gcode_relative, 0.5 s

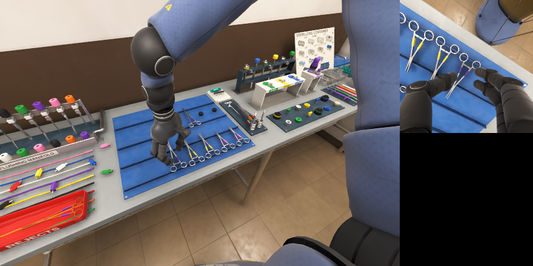R 518 -17 75, 2 -2 -100, -64 77 -3, 36, tips 0 -31 176, 15 27 178, -15 27 178. Base. Head -14 44. Camera 135 -24 538, 69 -17 -70, -24 -97 0

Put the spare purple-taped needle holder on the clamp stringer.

G91 G1 X5.0 Y-1.6 Z-3.3 A0.8 B0.6 C-18.1 S37.8
M100 (thumb) 0.0 -4.2 1.1
M100 (index) 0.0 6.3 1.1
M100 (middle) 0.0 5.4 1.2
